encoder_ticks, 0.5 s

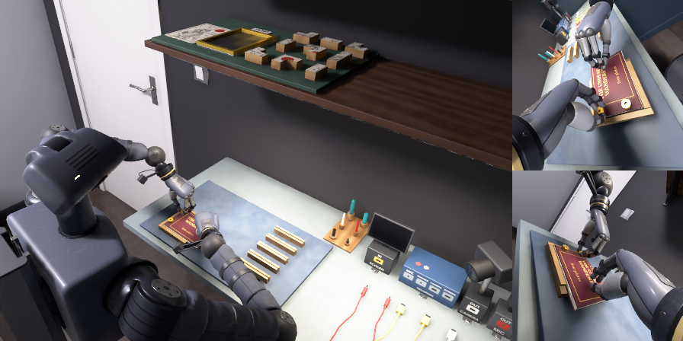R joints 51 25 -80 111 13 -33 44, 460 130 55, 29 47 -84, 43 72 55, 4, tips 15 38 124, 23 56 126, 6 56 125, -10 40 66, -22 39 59. L joints 97 68 -114 105 116 -43 -49, 479 257 52, 1 0 -100, -34 94 0, 9, tips 15 -34 124, 25 -57 125, 5 -60 125, -10 -43 55, -22 -42 50. Torso joints 657. Base. Camera -145 -678 1002, 60 56 -57, 69 -72 3
2624,2334,1139,3314,2197,1668,2548,4,15,38,124,23,56,126,6,56,125,-10,40,66,-22,39,59,3146,2818,748,3247,3363,1559,1494,9,15,-34,124,25,-57,125,5,-60,125,-10,-43,55,-22,-42,50,657,0,0,2048

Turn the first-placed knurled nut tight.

2620,2333,1137,3307,2195,1673,2547,13,14,28,126,24,56,125,6,56,125,-10,40,66,-21,38,59,3080,2623,828,2991,3525,1128,844,0,16,-55,116,22,-48,121,5,-49,120,-10,-43,55,-22,-42,50,658,0,0,2048
